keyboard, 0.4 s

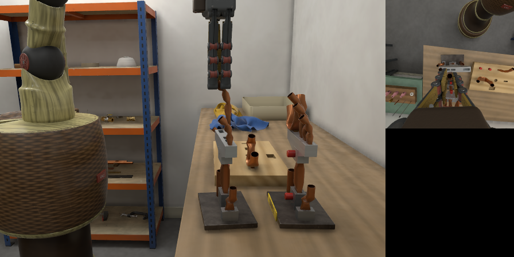R 50 42 639, 0 100 1, -10 -1 100, 14. Camera 345, 0 22 98, 100 2 0

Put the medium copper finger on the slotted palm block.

> a2 f13 s8 e1 x14
